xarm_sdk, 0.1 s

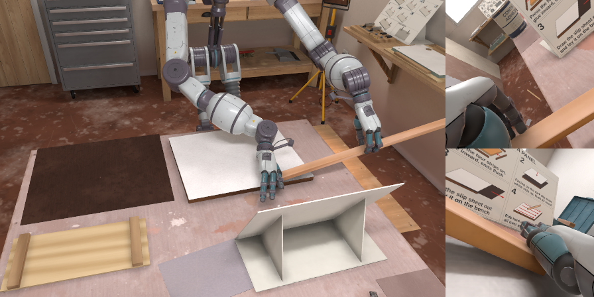R 905 -67 726, 44 -10 -89, 79 -43 44, 32, tips 65 131 91, 37 177 119, 6 189 125. L 883 320 867, 3 17 -99, -100 0 -4, 28, tips 20 -32 153, 30 -80 154, 6 -81 154. Base. Camera 1863 -551 1678, -78 24 -57, 28 96 2
right.set_servo_cartesian([905.1, -66.9, 725.8, 153.6, -6.5, 64.5])
right.set_gripper_position(230)
right.move_thumb(64.9, 130.7, 91.0)
right.move_index(37.5, 177.0, 119.4)
right.move_middle(6.5, 189.5, 125.5)
left.set_servo_cartesian([883.1, 319.6, 867.0, -178.0, 9.5, -89.5])
left.set_gripper_position(200)
left.move_thumb(20.1, -32.1, 153.0)
left.move_index(30.2, -80.2, 154.0)
left.move_middle(5.7, -80.8, 154.2)
base.move(0.0, 0.0, 0.0)

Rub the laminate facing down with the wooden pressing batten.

right.set_servo_cartesian([902.9, -17.9, 698.1, 151.1, -3.2, 64.1])
right.set_gripper_position(237)
right.move_thumb(66.7, 129.7, 91.9)
right.move_index(37.3, 177.1, 119.6)
right.move_middle(6.4, 188.8, 126.0)
left.set_servo_cartesian([886.2, 371.3, 865.9, -178.2, 9.5, -89.5])
left.set_gripper_position(93)
left.move_thumb(21.3, -60.1, 144.1)
left.move_index(29.5, -62.7, 148.2)
left.move_middle(5.9, -71.9, 151.2)
base.move(0.0, -0.1, 0.0)
